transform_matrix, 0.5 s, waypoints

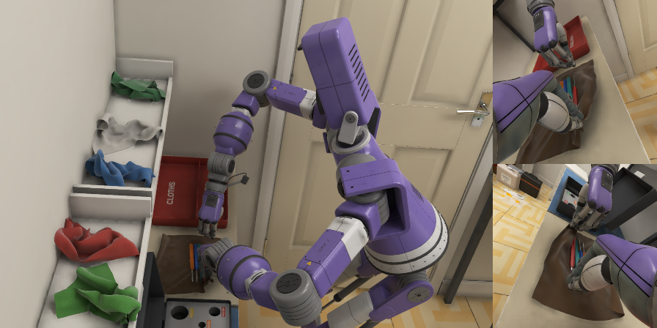R 441 -59 50, 1 3 -100, 25 97 3, 0, tips 13 43 125, 20 50 125, 4 47 125, -12 47 121. L 433 104 50, 1 -3 -100, -27 96 -4, 0, tips 12 -39 125, 20 -49 125, 4 -50 126, -13 -47 122. Base. Camera 472 1266 1305, -7 -80 -59, -100 1 9
right matrix: -0.967 0.253 0.010 0.441 0.253 0.967 0.032 -0.059 -0.001 0.034 -0.999 0.050; gripper: 0.000; thumb: 0.013 0.043 0.125; index: 0.020 0.050 0.125; middle: 0.004 0.047 0.125; ring: -0.012 0.047 0.121
left matrix: -0.964 -0.268 0.009 0.433 -0.268 0.963 -0.034 0.104 0.001 -0.035 -0.999 0.050; gripper: 0.000; thumb: 0.012 -0.039 0.125; index: 0.020 -0.049 0.125; middle: 0.004 -0.050 0.126; ring: -0.013 -0.047 0.122
base: 0.000 0.000 0.000

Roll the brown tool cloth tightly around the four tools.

right matrix: -0.967 0.253 0.010 0.446 0.253 0.967 0.032 -0.059 -0.002 0.034 -0.999 0.052; thumb: 0.015 0.045 0.124; index: 0.021 0.050 0.125; middle: 0.004 0.049 0.125; ring: -0.012 0.051 0.121
left matrix: -0.964 -0.267 0.009 0.439 -0.267 0.963 -0.034 0.104 0.000 -0.035 -0.999 0.053; thumb: 0.017 -0.060 0.117; index: 0.020 -0.038 0.121; middle: 0.005 -0.044 0.123
